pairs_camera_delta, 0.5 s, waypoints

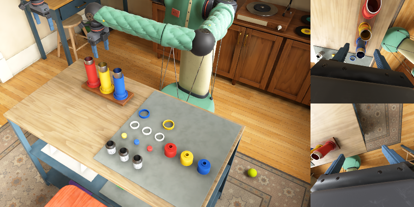R -614 -438 1509, 1 71 71, -80 -42 43, 110. L -274 -265 1375, 1 71 70, 53 -60 60, 73. Base. Camera 1080, -1 -71 -71

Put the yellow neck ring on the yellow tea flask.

R: position x=-1 y=+0 z=+1 rotation rx=+0.0 ry=+0.0 rz=+0.0 | L: position x=+144 y=+143 z=-6 rotation rx=+0.0 ry=+0.2 rz=-0.2 | base forward=+0 left=+0 turn_left=+0.0
